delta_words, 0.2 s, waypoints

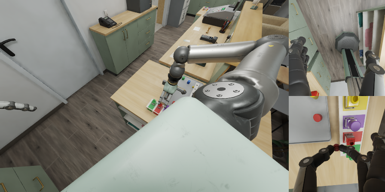R 162 576 368, -2 100 -5, -54 -5 -84, 8, tips 0 -14 144, 23 79 145, 0 11 146, -23 79 145. L -481 324 109, 0 100 0, 79 0 62, 126, tips 0 76 145, 23 -74 147, 0 -74 147, -23 -74 147. Base. Head -38 57. Camera 1578, 0 84 54, 100 0 0

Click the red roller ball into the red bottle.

R left 34 down 5 near 25 cw 1 close 8t500530483i500498501m500458468r500499501 L right 0 tipaway 0 B500500500
